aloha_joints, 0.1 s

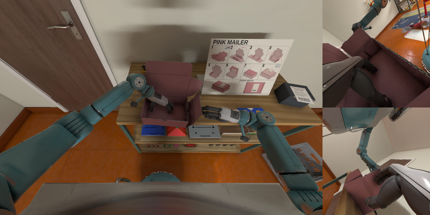R joints 6 34 1 95 123 -72 -106, 426 -205 842, 38 71 -59, -5 65 75, 50, tips 15 15 124, 21 80 126, 4 80 125. L joints 55 14 -53 77 72 -73 -54, 490 3 776, 1 -1 -100, 10 100 -1, 85, tips 16 4 124, 21 -93 126, 4 -97 125. Torso joints 257. Base. Head 0 56. Camera 158 0 1300, 56 0 -83, 0 -100 0
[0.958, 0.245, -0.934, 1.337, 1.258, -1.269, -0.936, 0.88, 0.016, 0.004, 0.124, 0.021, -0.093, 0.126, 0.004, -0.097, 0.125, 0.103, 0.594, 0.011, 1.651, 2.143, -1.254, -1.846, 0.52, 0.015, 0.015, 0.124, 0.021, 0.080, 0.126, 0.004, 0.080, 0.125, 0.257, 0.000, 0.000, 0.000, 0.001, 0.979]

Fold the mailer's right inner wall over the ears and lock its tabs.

[0.949, 0.242, -0.941, 1.313, 1.252, -1.261, -0.951, 0.73, 0.016, 0.000, 0.125, 0.021, -0.094, 0.126, 0.004, -0.095, 0.126, 0.268, 0.631, -0.111, 1.588, 2.116, -1.288, -1.659, 0.52, 0.015, 0.015, 0.124, 0.021, 0.079, 0.126, 0.004, 0.080, 0.125, 0.257, 0.000, 0.000, 0.000, 0.002, 0.977]
